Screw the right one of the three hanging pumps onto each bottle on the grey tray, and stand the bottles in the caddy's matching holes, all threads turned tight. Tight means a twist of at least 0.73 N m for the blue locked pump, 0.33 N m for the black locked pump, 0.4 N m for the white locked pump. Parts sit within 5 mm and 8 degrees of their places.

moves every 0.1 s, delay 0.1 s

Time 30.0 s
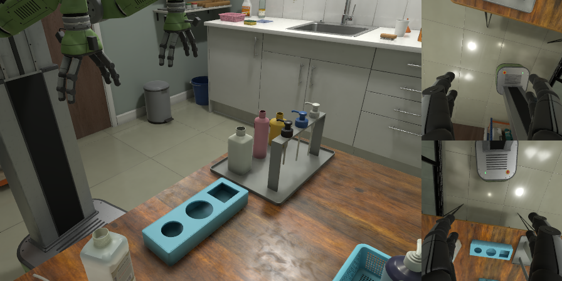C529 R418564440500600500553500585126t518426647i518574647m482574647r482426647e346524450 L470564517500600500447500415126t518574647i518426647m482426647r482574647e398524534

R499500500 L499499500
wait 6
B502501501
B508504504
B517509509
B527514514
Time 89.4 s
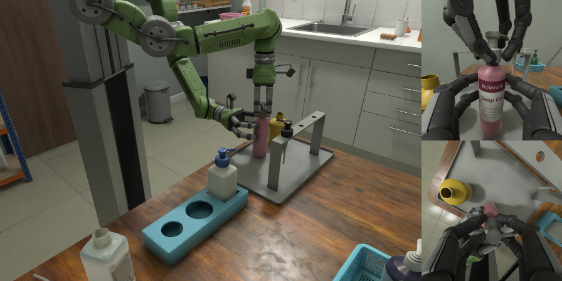C529 R537595471501600492484492402012t519486647i518514646m482514647r482486647e461535460 L537611471572500431431500428041t519528646i518472646m482472646r482529646e460551551

R499499500500501499500t500505500i500495500m500495500r500505500
R499499500500508499500t500505500i500495500m500494500r500505500
R499499500500516500500t500505500i500499500m500494500r500501500
R499500500500527500500t500505497i500492496m500491496r500509496
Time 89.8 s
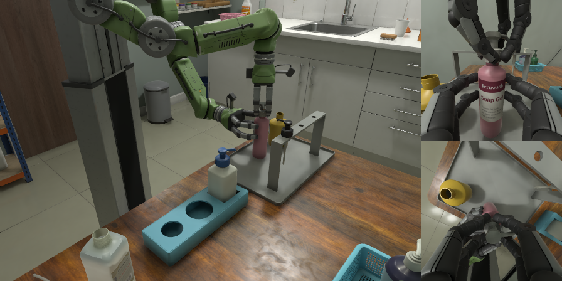C529 R537595471502600492479492402002t519492647i518510647m482510647r482490647e461536460 L537611471572500431431500428041t519528646i518472646m482472646r482528646e460551551

R499500500500537500500t500516491i500476487m500475486r500524487
R500500500500548500500t499525483i500464475m500463473r500537474
R500499500500556500500t499527481i500462471m500461469r500539470
R500499500500559500500i500462472m500462471r500538471
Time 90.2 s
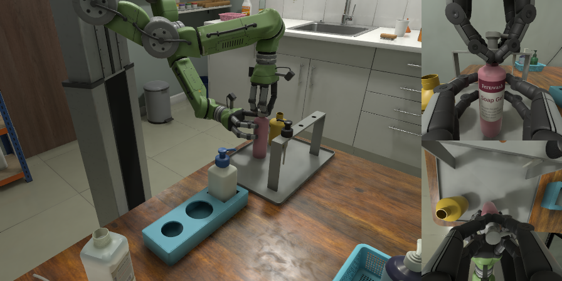C529 R537596471497600492434492425000t519496645i518506645m482505646r482495645e464536461 L537611471572500431431500428041t519528646i518471646m482472646r482528646e460551551

R500498500500560499500t499526483m500463472r500537472
R499498500500560499500
R499499499500560499500
R499499499500560500500
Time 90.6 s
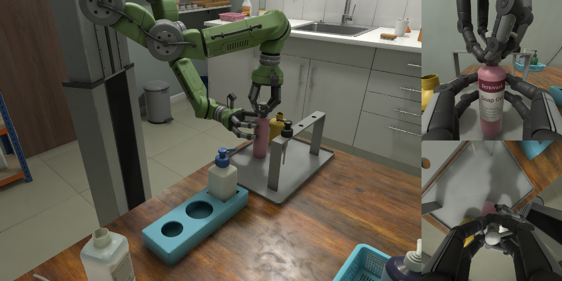C529 R537596471492600497400492501000t519497644i518506645m482505645r482495645e466538460 L537611471572500431431500428041t519528646i518471646m482472646r482528646e460551551

R499499499500560500500
R500499500500560500500
R499499500500560500500
R499498500500560500500
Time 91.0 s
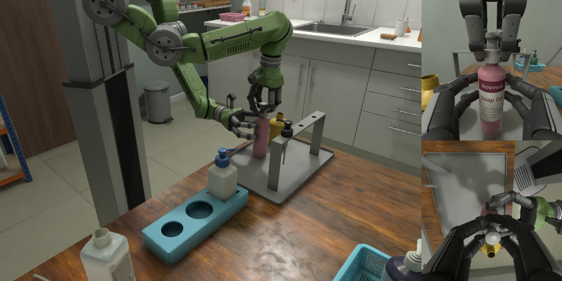C529 R537596471492600504436492576000t519497644i518506645m482505645r482495645e466541459 L537611471572500431431500428041t519528646i518471646m482472646r482529646e460551551

R498499500499560500500
R498499499499561500500
R498499500500561500500
R498499500500561500500
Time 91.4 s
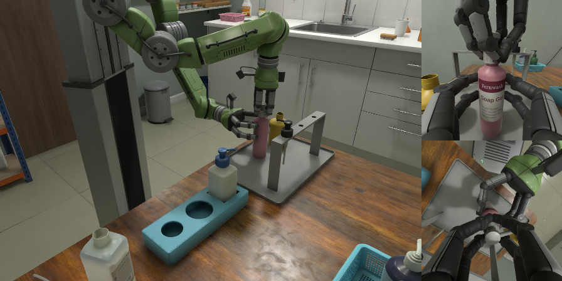C529 R537596471498600508517492598000t519497644i518506645m482505645r482495645e462545458 L536611471572500431431500428041t519528646i518471646m482472646r482529646e460551551

R499499500500559500500
R499498500500552500500
R498498501500544500500
R498499501500535500500
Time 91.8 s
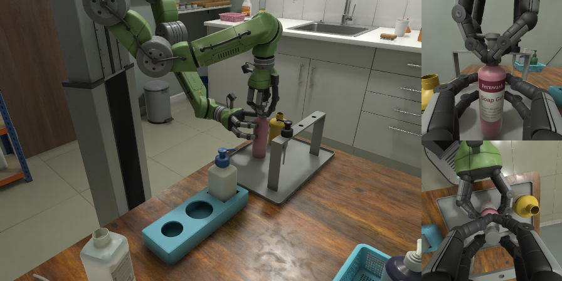C529 R537596471505600506584492554000t519497644i518506645m482505645r482495645e459548458 L536611471572500431431500428041t519528646i518471646m482472646r482529646e460551551

R498499501501528500500
R499498500501523500500
R499498500500519501500
R499498501500517501500
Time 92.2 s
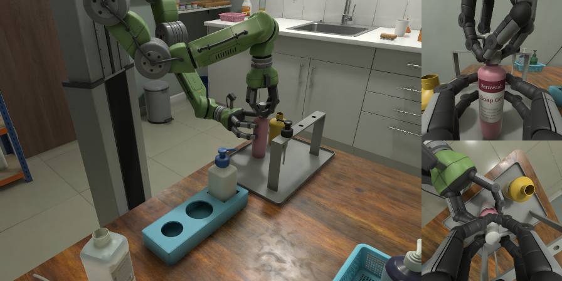C529 R537596471508600504599492514000t519498644i518505645m482505645r482495645e458549458 L536611471572500430430500428041t519528646i518471646m482471646r482528646e460551551

R499498501501517500500 Li500545478m500545478r500457479
R498498501501513500500 Lt500469487i500546477
R498499501501509500500
R498499501501507501500 Li500547476m500546477r500459481
